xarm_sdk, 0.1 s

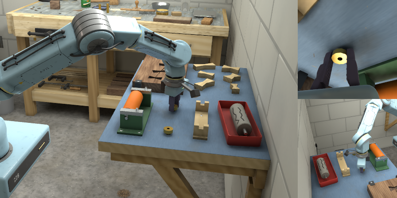R 610 278 18, -1 1 -100, -39 -92 -1, 27. Camera 683 -867 571, -12 90 -42, 99 15 3
arm.set_servo_cartesian([609.7, 278.3, 17.8, -179.6, 0.7, -23.0])
arm.set_gripper_position(317)

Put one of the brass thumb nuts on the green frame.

arm.set_servo_cartesian([609.3, 278.6, 21.8, -179.6, 0.7, -23.0])
arm.set_gripper_position(0)
